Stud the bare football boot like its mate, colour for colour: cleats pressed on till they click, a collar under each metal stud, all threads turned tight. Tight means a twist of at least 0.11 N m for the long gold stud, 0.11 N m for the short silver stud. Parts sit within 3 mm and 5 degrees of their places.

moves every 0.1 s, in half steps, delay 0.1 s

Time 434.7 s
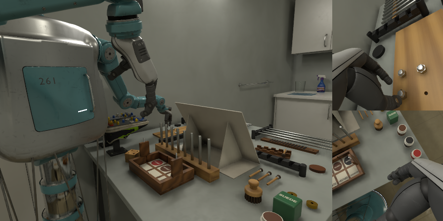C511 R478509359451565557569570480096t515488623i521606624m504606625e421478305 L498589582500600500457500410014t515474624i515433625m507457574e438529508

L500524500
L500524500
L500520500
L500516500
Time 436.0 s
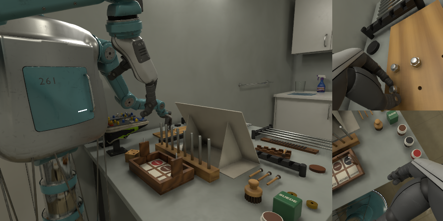C511 R478508359451565557569570480096t515488623i521606624m504606625e421478305 L498596582500600500456500410008t515470624i516437626m507457574e441528508

Lt500497500i501506500
Lt499501500i500503500
Lt500496499i501505498
Lt501490497i501509496m500500497
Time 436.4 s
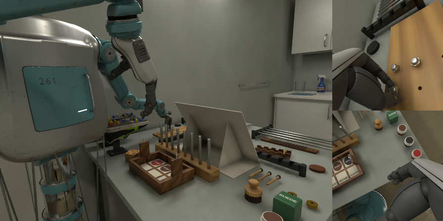C511 R478509359451565557569570480096t515488623i521606624m504606625e421478305 L498596582500600500456500410006t515470624i516441626m507457574e441528508

Lt501486496i502512495
Li502511496m500500497
Lm500500497
Lm500500497
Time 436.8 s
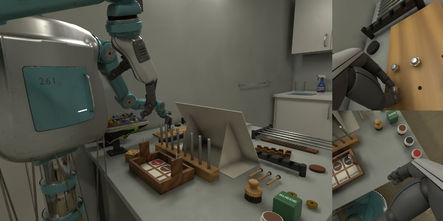C511 R478509359451565557569570480096t515488623i521606624m504606625e421478305 L498596582500600500456500410004t515468624i516442625m507457571e441528508

Lm500500497
hold
Lt502487496m500500497
L500498500
L500494500m500500497
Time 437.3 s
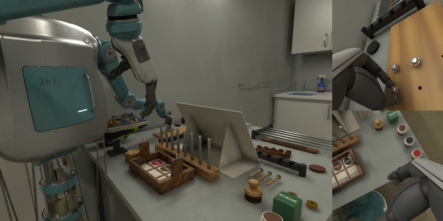C511 R478509359451565557569570480096t515488623i521606624m504606625e421478305 L498596582500600500456500410004t515468624i516442625m507456566e441528508

L500488500
L500482500
L500472498m500499498
L500456494
